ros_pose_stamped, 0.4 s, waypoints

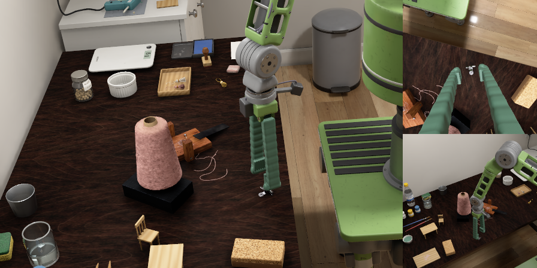R 374 -460 819, 0 0 -100, 92 38 -1, 52. Camera 1666 -480 1824, -83 -8 -56, -2 99 -10
pose: {position: {x: 0.3739, y: -0.4600, z: 0.8191}, orientation: {x: -0.557, y: -0.831, z: 0.003, w: 0.001}}
gripper: {position: 0.0520}

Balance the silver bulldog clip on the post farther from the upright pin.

pose: {position: {x: 0.3805, y: -0.4541, z: 0.8115}, orientation: {x: -0.557, y: -0.831, z: 0.000, w: -0.001}}
